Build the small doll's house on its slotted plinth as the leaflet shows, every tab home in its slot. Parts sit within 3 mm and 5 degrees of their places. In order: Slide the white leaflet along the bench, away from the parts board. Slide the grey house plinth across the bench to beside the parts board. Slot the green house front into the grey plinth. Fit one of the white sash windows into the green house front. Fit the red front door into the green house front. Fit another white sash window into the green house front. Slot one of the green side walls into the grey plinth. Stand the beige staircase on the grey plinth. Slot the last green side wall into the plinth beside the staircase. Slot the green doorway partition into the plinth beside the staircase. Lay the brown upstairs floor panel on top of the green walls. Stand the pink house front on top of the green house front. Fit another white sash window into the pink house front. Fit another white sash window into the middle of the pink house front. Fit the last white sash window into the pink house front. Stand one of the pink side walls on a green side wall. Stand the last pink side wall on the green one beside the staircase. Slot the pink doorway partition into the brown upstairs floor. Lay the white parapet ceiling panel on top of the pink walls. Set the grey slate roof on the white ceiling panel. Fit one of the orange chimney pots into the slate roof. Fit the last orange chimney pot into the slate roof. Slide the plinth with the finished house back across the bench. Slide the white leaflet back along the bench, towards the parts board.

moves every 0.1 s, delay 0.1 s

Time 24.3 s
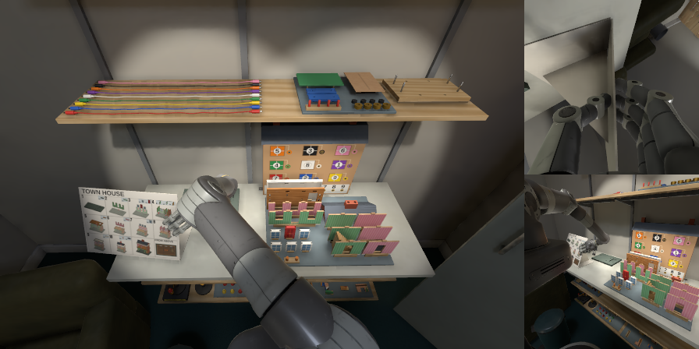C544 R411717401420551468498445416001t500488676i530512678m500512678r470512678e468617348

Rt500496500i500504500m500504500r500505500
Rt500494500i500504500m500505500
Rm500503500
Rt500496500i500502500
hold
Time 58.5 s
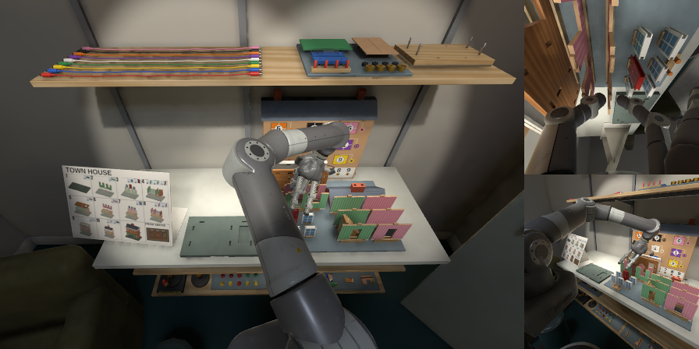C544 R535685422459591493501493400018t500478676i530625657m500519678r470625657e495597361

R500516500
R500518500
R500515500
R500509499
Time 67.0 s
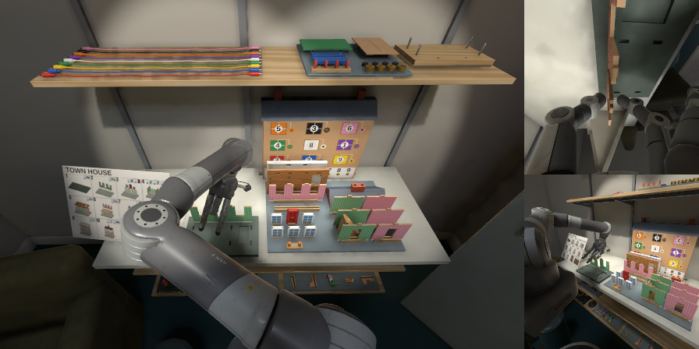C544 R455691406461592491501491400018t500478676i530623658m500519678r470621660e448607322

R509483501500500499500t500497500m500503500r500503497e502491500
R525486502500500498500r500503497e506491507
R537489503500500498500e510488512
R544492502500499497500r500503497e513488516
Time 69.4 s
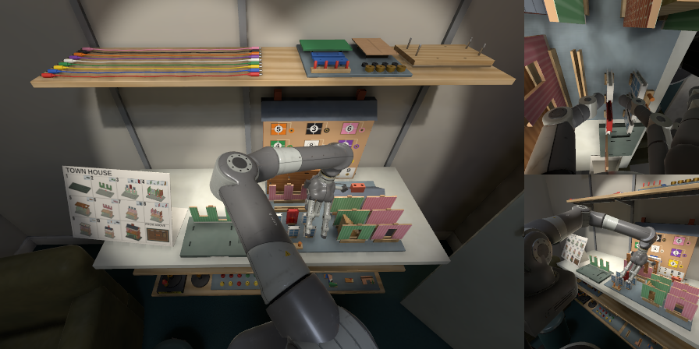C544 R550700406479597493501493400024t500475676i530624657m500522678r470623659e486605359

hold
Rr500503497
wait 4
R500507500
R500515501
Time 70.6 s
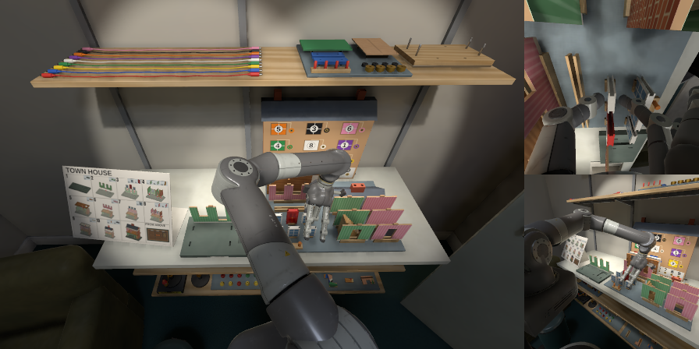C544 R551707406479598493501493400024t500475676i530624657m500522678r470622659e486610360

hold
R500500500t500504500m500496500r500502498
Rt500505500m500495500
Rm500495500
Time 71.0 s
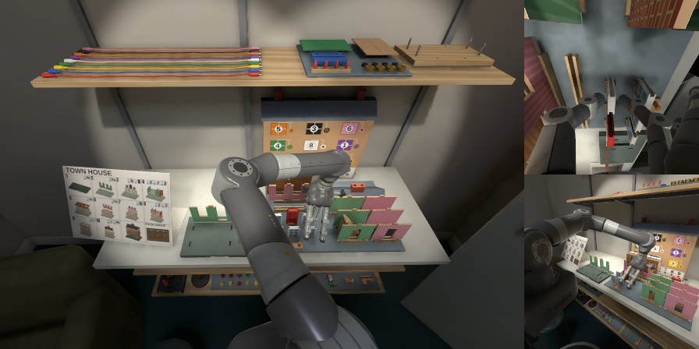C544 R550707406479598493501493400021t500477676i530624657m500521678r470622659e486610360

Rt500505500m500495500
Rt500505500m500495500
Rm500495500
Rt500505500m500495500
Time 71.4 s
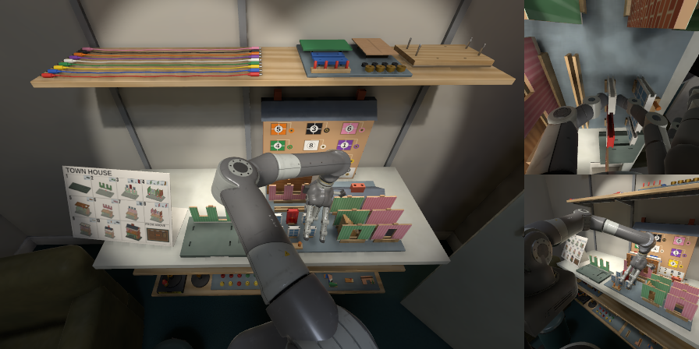C544 R550707406479598493501493400010t500482676i530624657m500515678r470621660e486610360

Rt500504499i500499501m500492497r500502498
Rt500509496i500494505m500484493r500499501
Rt500513494i500493506m500478489r500495504
Rt500513494i500492506r500492506
Rt500514494i500492506m500478490r500491506
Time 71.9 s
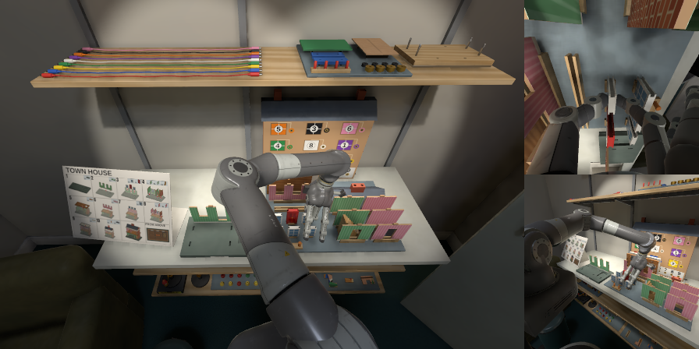C544 R550707406479598493501493400006t500484676i530619662m500513678r470618663e486610360

Ri500492506r500492506
Ri500492505r500492505
Ri500492505r500492505
R500499500i500492505r500496502
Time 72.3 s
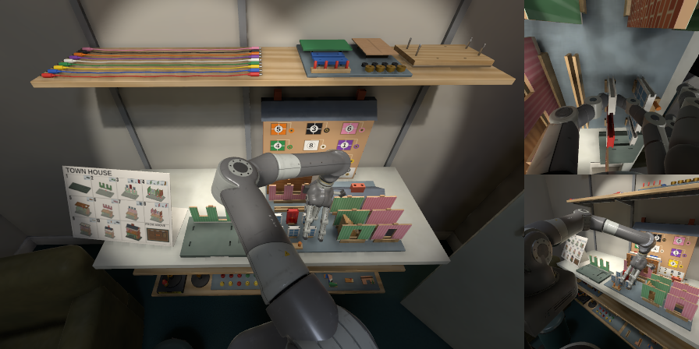C544 R550707406479598493501493400006t500484675i530609668m500513678r470607670e486610360

R500496500i500492505r500495502
R500490500i500492505r500495502
R500476501i500492504r500494503
R500463501r500494503e499478495
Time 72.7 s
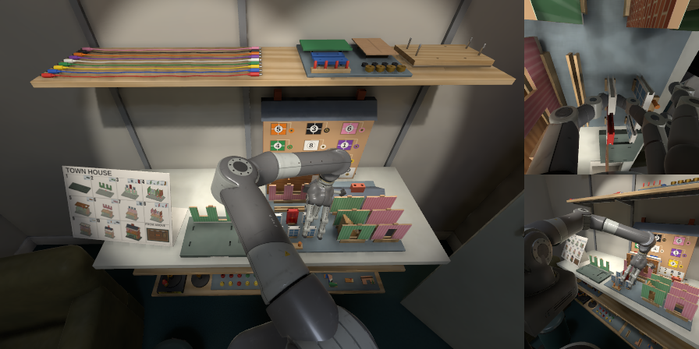C544 R550704406479598493501493400006t500484675i530600674m500513678r470600674e486606359

R499454502e499474493
R495451502
R484453502500500501500
R473459500500500502500
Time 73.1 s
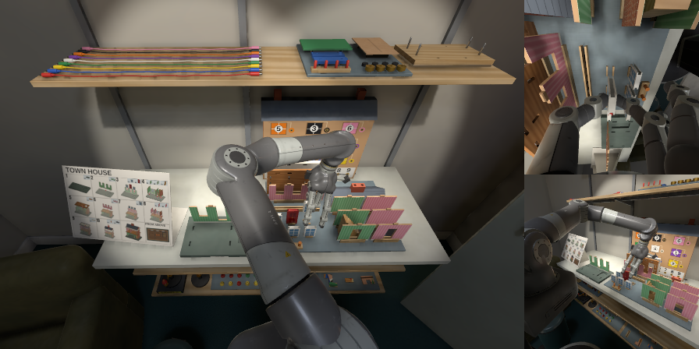C544 R548683407479598493501493400006t500484675i530596676m500513678r470596676e484593354

R461471499500500502500
R454481499500500502500
R450488499499500503500
R449492498499500503500e475499479
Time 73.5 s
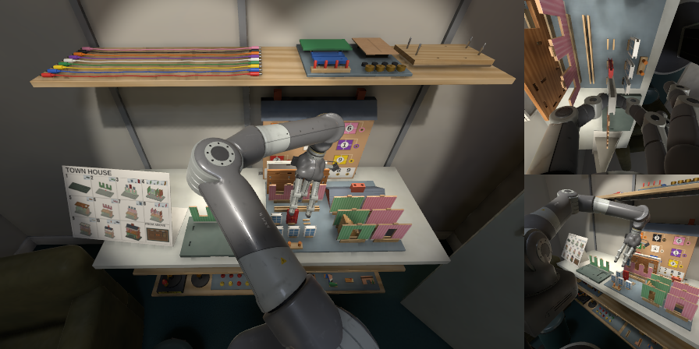C544 R533671407477597494501494400006t500484675i530596676m500513678r470596676e476587346

R449496498499500503500
R448499499499500503500
R449502499499500503500
R450504499500499503500
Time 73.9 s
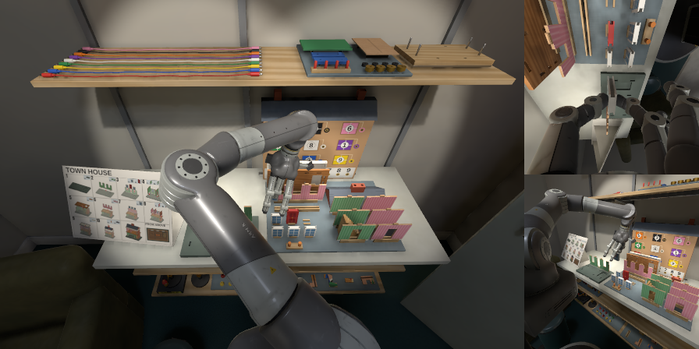C544 R510669406473596493501493400006t500484675i530596676m500513678r470596676e465587337

R451508499500499503500
R454512499499500503500
R465513500499500503500
R477510500e492512495
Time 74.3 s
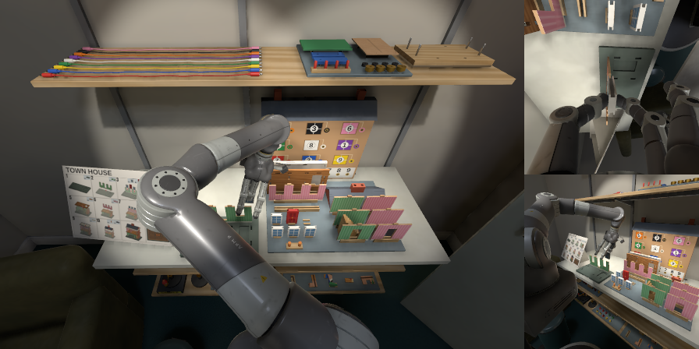C544 R488673406470595492501492400006t500484675i530596676m500513678r470596676e457591329

R489505500
hold
R501500500500500501500
hold
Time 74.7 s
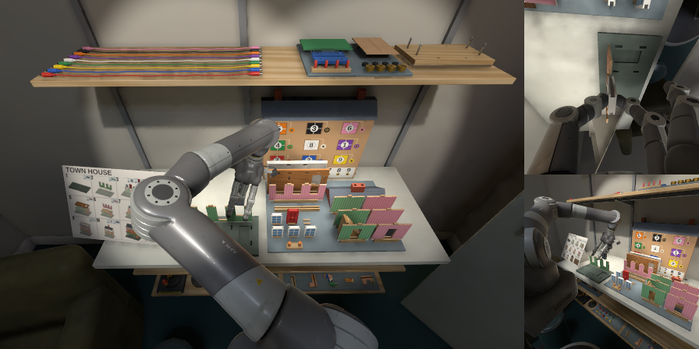C544 R482675406468594492502492400006t500484675i530596676m500513678r470596676e455594327

hold
hold
hold
hold
hold
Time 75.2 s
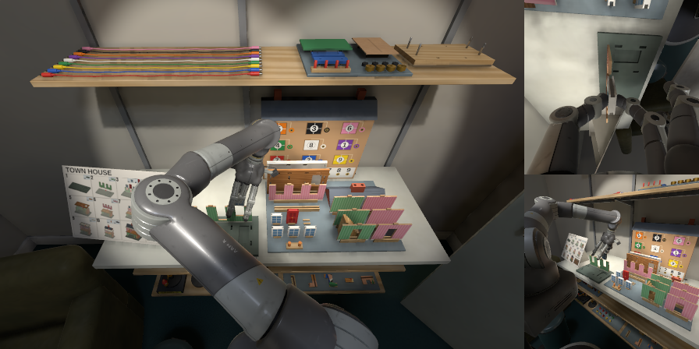C544 R482675406468594491502492400006t500484675i530596676m500513678r470596676e455594328

R501502500
R501505501
R501507501
R501506500
R501504500
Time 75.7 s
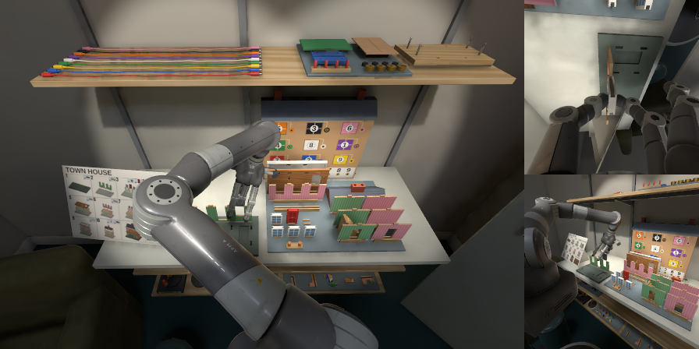C544 R482677406468594491502492400006t500484675i530596676m500513678r470596676e455595328

R501501500
R501500500
R501500500
R500500500501500498500
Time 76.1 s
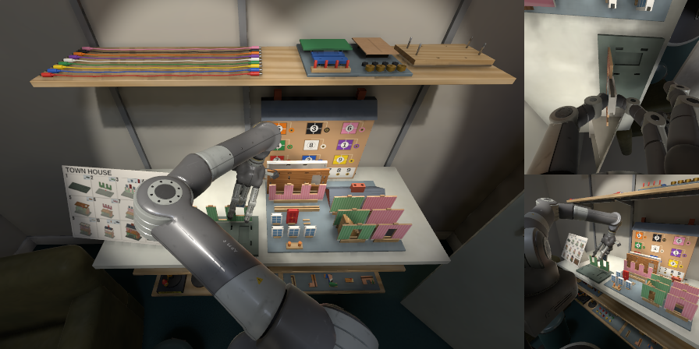C544 R482678406468594491502492400006t500484675i530596676m500513678r470596676e455596329

R498500500501500495500
R497501499500500494500
R497501500500500494500
R498502500500500496500
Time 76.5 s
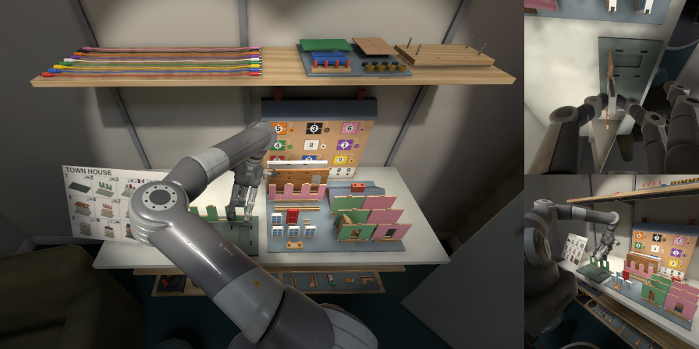C544 R482679406473596492501492400006t500484675i530596676m500513678r470596676e453598327

R498503500500500497500
R498503500500500497500
R498503500
R499502500500500499500
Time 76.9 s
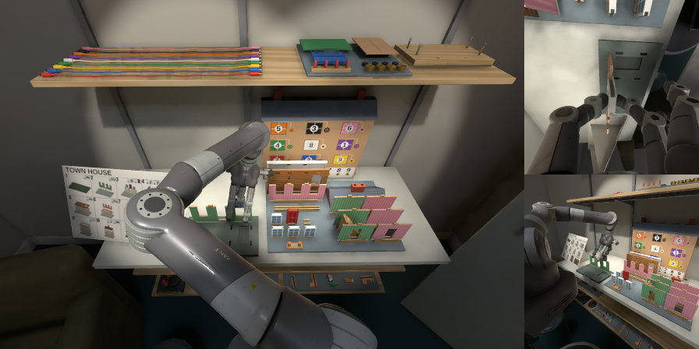C544 R481680406479597492501492400006t500484675i530596676m500513678r470596676e450601325

hold
hold
R500511499
R501522500
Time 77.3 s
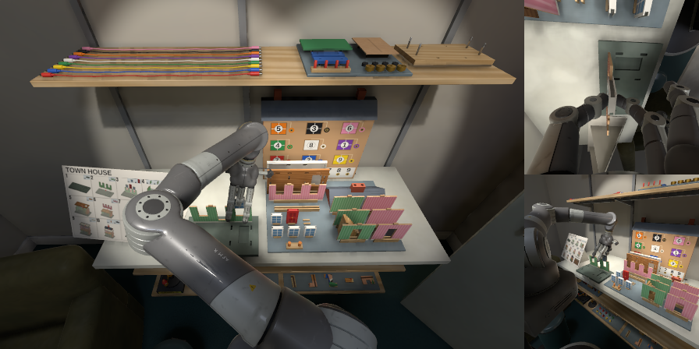C544 R481681406479598492501492400006t500484675i530596676m500513678r470596676e450603325

R501525501
R500523500
R500518499e498514501
R501511500e498511500
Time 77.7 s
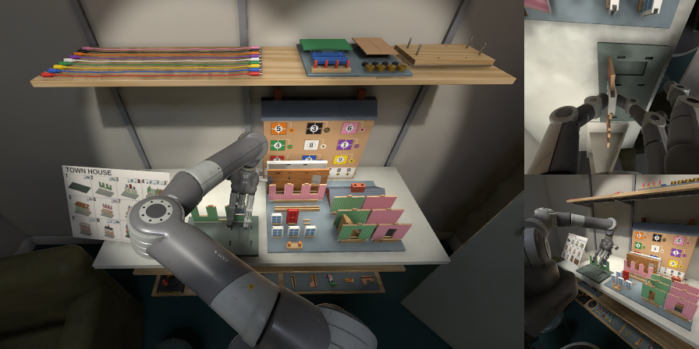C544 R481691406479598492501492400006t500484675i530596676m500513678r470596676e449608325

R500505500
hold
hold
hold
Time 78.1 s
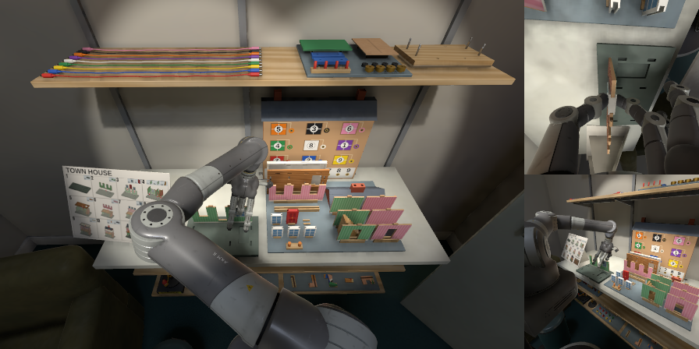C544 R481694406479598492501492400006t500484675i530596676m500513678r470596676e449611326

R500500500t500507497i500499500m500488495
Rt500499500i500501500m500499500
Rt500498500i500501500m500501500
R500499500t500497500m500503500
R500494500t500497500i500499500m500504500
R501489500t500493500i500507496m500507500r500508496
R501485500t500495500i500516491r500517491
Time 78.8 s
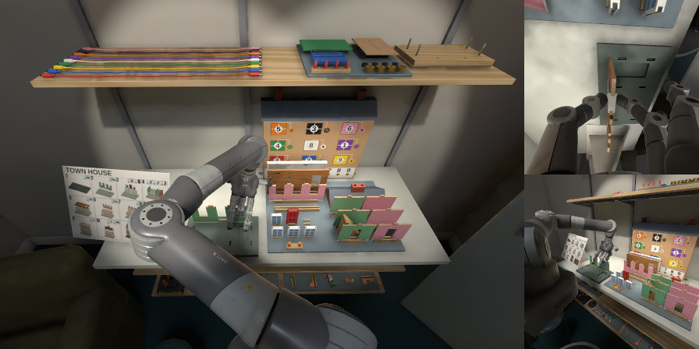C544 R481692406480598492501492400014t500480676i530596676m500517678r470596676e449610325

R502483500500500501500t500496500i500519489r500520488
R516486501500500505500i500517488r500519487
R533492502500501509500i500513490r500511491
R545499503500501510500i500509492r500508493
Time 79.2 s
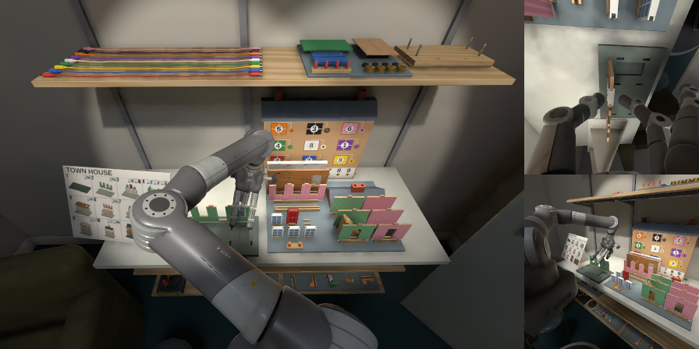C544 R486686407475596493501493400023t500476676i530616664m500522678r470618663e452604327

R549503501500501510500i500506495r500505496e534485535
R549505500500501510500e538488536
R550507500500501510500r500502498e543491537
R550508499500501510500
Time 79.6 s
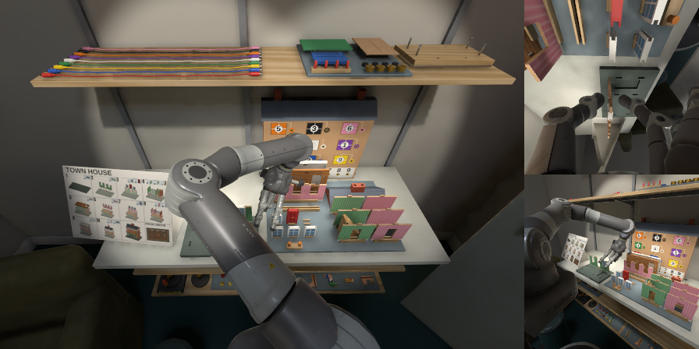C544 R509688407458590493501493400023t500476676i530624657m500522678r470624657e471595346

R549508499500500510500
R547507499500500509500
R544508499500501508500
R534506499500501506500
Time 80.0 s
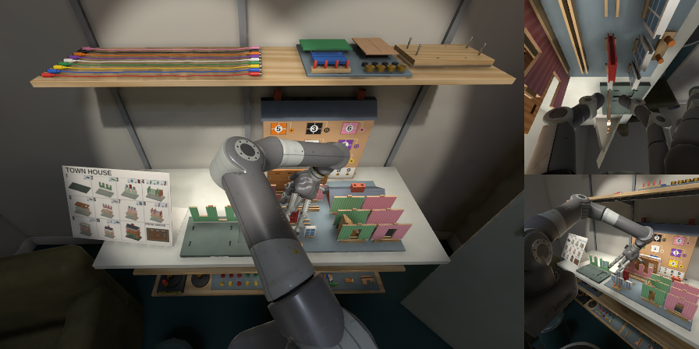C544 R528691406446584493501493400023t500476676i530624657m500522678r470624657e489593357

R523504499500501504500
R511502500500500502500
hold
R500500500
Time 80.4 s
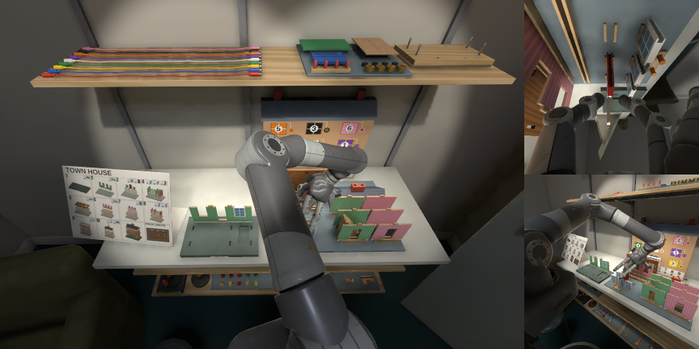C544 R536692406441581494501493400023t500476676i530624657m500522678r470624657e502593362

hold
hold
hold
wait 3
R499509500
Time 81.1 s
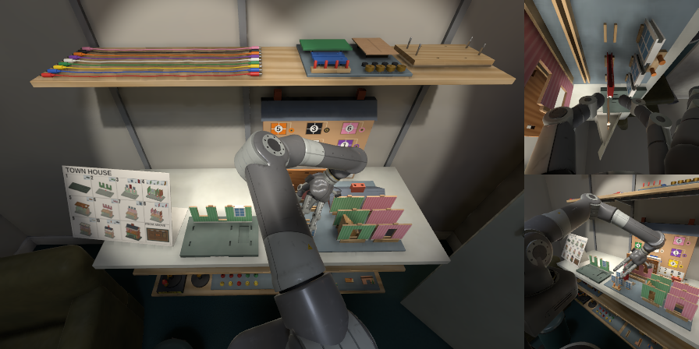C544 R537692406441581494501493400023t500476676i530624657m500522678r470624657e502593362

R498517500
R498519500e498516504
R500516500e499515504
R500509500
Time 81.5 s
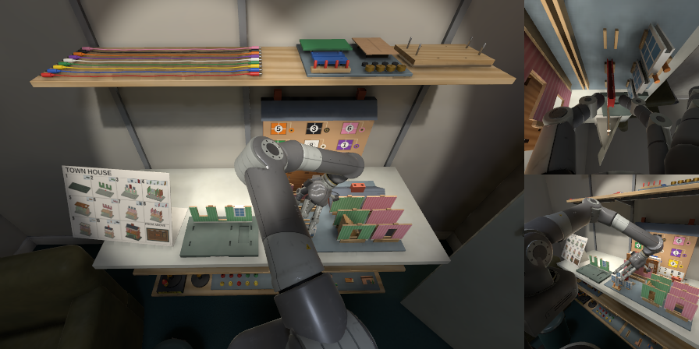C544 R536699406441581493501493400023t500476676i530624657m500522678r470624657e502598364

hold
hold
Rt500504500m500495499
Rt500505500m500494499
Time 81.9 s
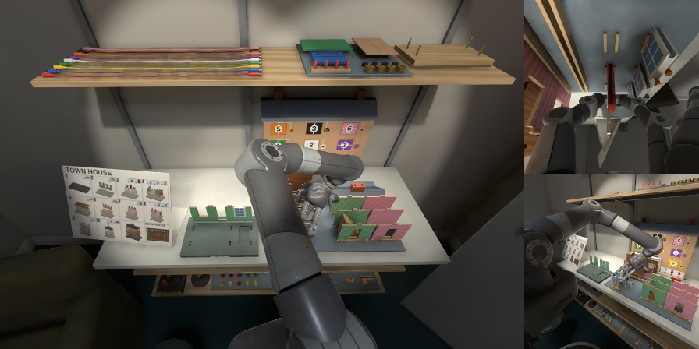C544 R536700406441581494501493400023t500476676i530624657m500522678r470624657e502600364

Rm500494500
Rt500505500m500495500
Rt500505500m500496500
Rm500495500
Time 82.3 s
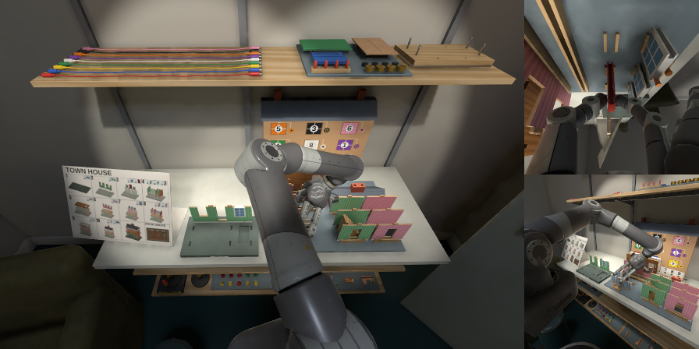C544 R536700406441581494501493400010t500482676i530624657m500515678r470624657e501600364

Rt500501500m500499500
Rt500508497i500497503m500486494r500497503
Rt500516492i500493506m500474486r500494505
Rt500522489i500493506m500466481r500493506
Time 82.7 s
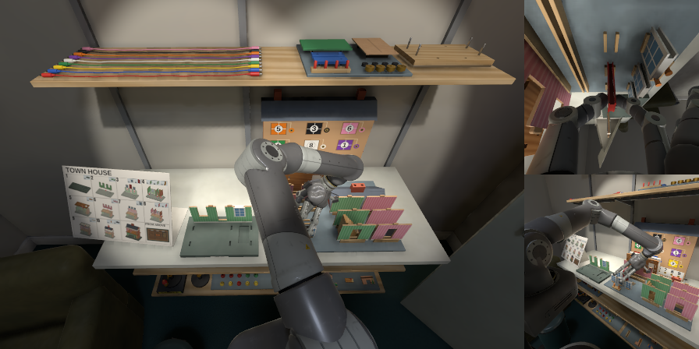C544 R536700406441581494501493400006t500483675i530622659m500513677r470622659e501600364

Ri500492506r500492506
Rt500521490i500492506r500492506
Ri500492506r500492506
Ri500492505r500492505
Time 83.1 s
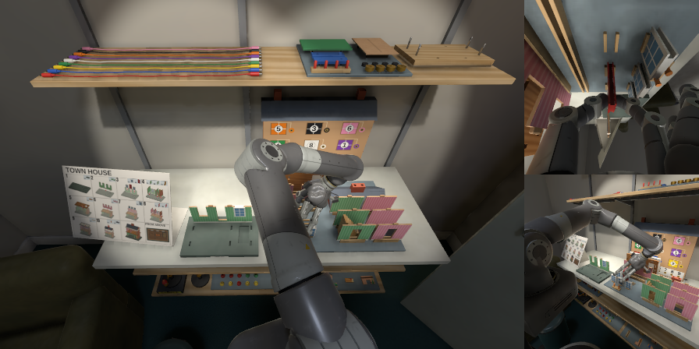C544 R536700406441581494501493400005t500484675i530612667m500513677r470613666e501600364

Ri500492505r500492505
R500499500i500492505r500492505
R500496500i500492505r500492505
R500490500r500492504
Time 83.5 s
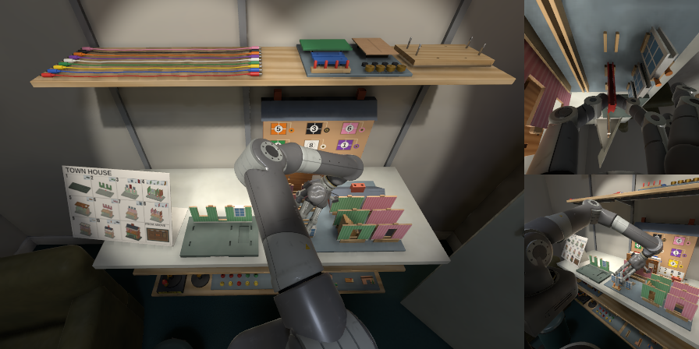C544 R536700406441581494501493400005t500484675i530604672m500513677r470605671e501600364

R499476501500500499500r500493503
R497462502500500498500
R490454502500500497500r500496502
R484452502500500497500
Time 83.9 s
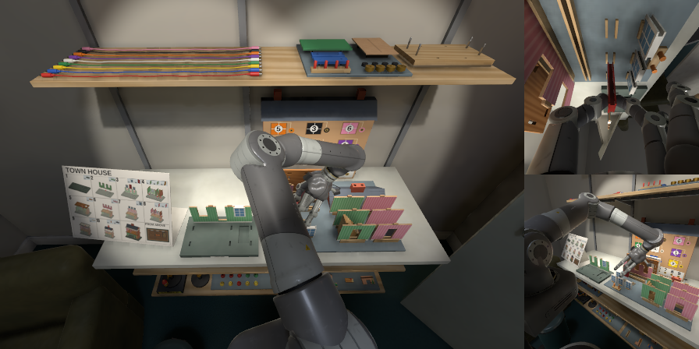C544 R534685407444583494501493400005t500484675i530599675m500513677r470596675e498588359

R472458502500500498500e476477479
R462466501500500498500
R454475499
R451480499499499500500
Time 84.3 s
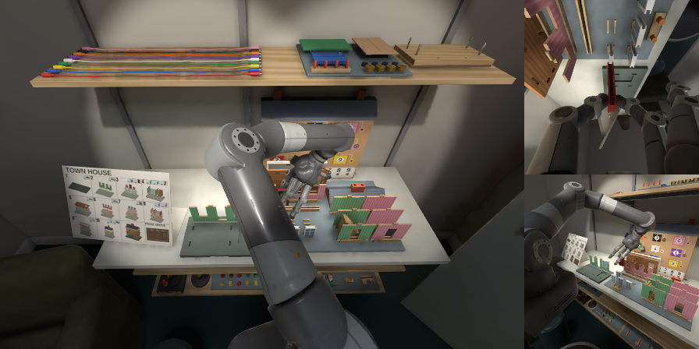C544 R518669407447585495500494400005t500484675i530599675m500513677r470594677e485579348

R450485498499499500500
R449488498499500499500
R448489498
R448491498e470506475
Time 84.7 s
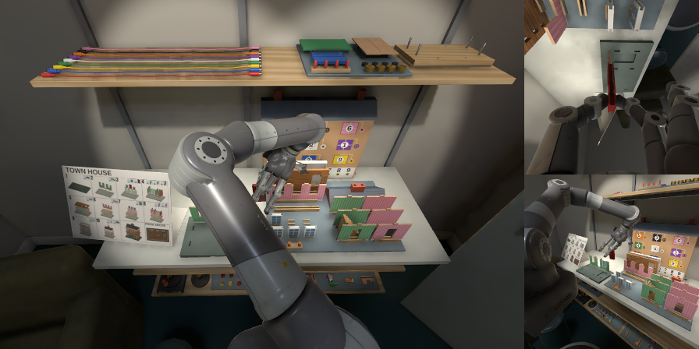C544 R498663406448585494500493400005t500484675i530599675m500513677r470594677e474578340

R448495499500500499500
R448499499500499498500
R450506499500499498500
R456514499500500498500
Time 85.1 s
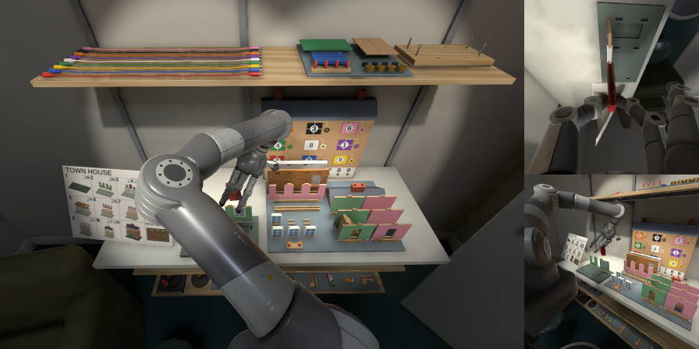C544 R475662406451587493501492400005t500484675i530599675m500513677r470594677e461582329

R466516499500500498500
R477514500
R489508500
hold
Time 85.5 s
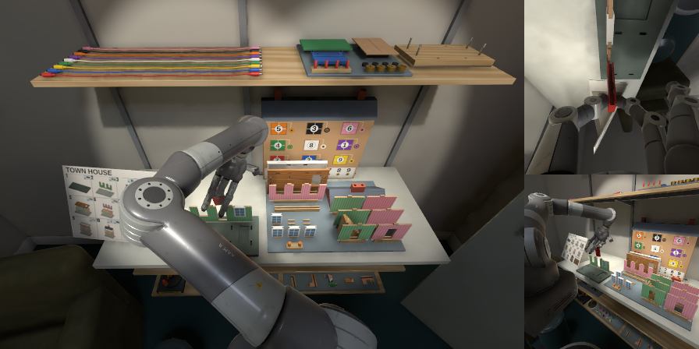C544 R462668406453588493500492400005t500484675i530599675m500513677r470594677e453591323

hold
hold
hold
hold
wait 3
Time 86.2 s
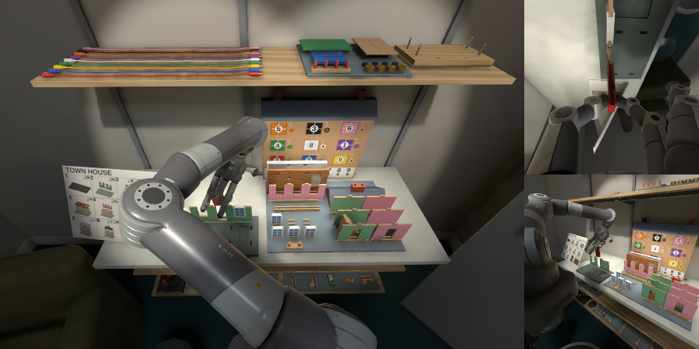C544 R461668406453588493500492400005t500484675i530599675m500513677r470594677e452591322

hold
R500504501500500499500
R499507501500499499500
R499508500500499499500e497509501
R500507500
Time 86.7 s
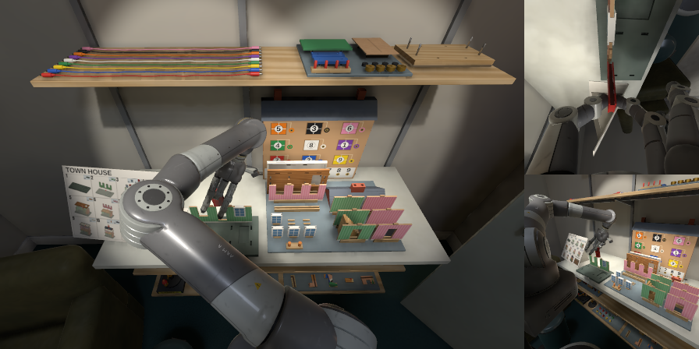C544 R461670406454588493501492400005t500484675i530599675m500513677r470594677e452592323

R500505500500500503500
R500502500500500506500
R500502500500500506500
R499502500500500505500
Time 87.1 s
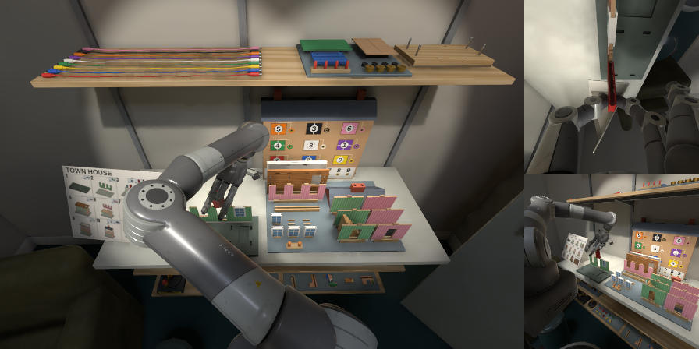C544 R461672406448585493502492400005t500484675i530599675m500513677r470594677e453593325

R499503500500500504500
R500504500500500503500
R502504500500500504500
R504504500500500506500
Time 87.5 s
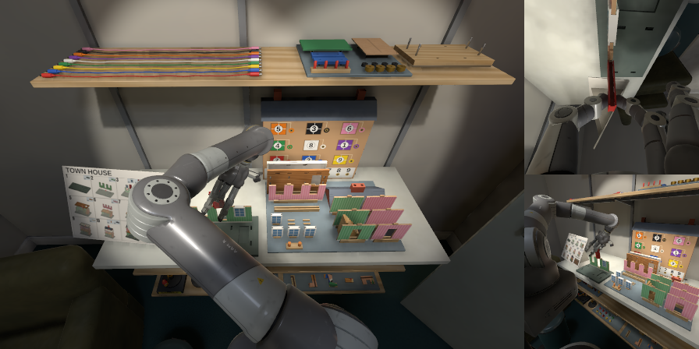C544 R461673406444583493502492400005t500484675i530599675m500513677r470594677e454593326

R505504500500500506500
R505504500500500504500
R503505500500500502500
R504505500500500501500
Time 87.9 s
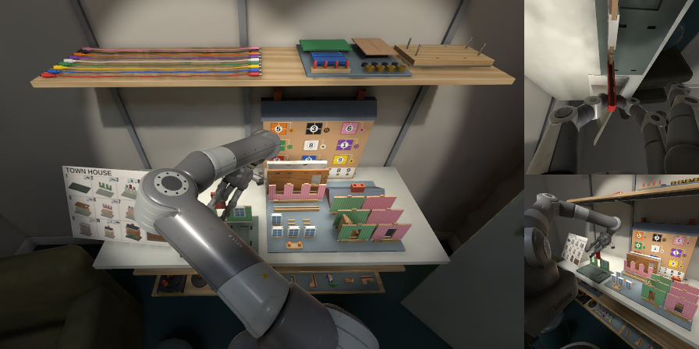C544 R463675406439579493503493400005t500484675i530599675m500513677r470594677e457591330

R503504500
hold
hold
hold
R500509500
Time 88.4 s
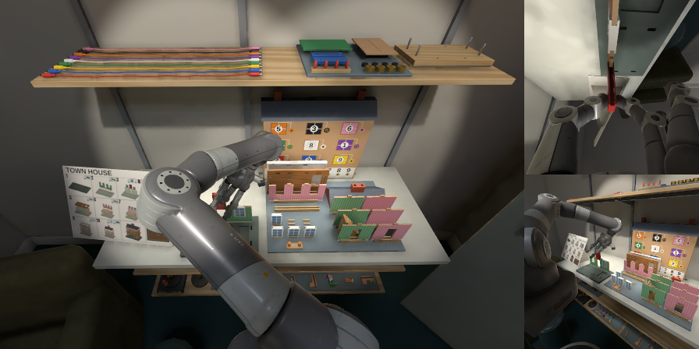C544 R464676406438578493503493400005t500484675i530599675m500513677r470594677e458592331

R500518500500500499500
R500524500500500498500
R500526500500500497500
R500526500500500497500e493522500
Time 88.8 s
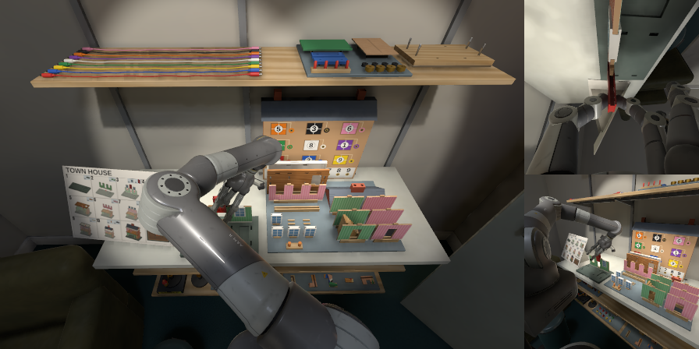C544 R464682406439579493503493400005t500484675i530599675m500513677r470594677e457596332

R500526500e494521500
R500521500500500498500e496516500
R501515500e497512500
R501511499
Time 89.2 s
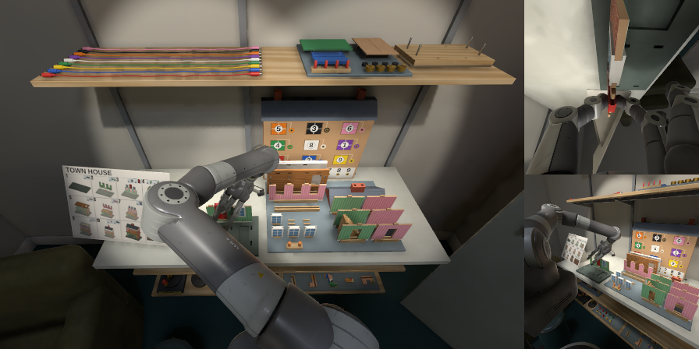C544 R463692406441581492502492400005t500484675i530599675m500513677r470594677e455605332

R500509500
R501506500
hold
R501502500
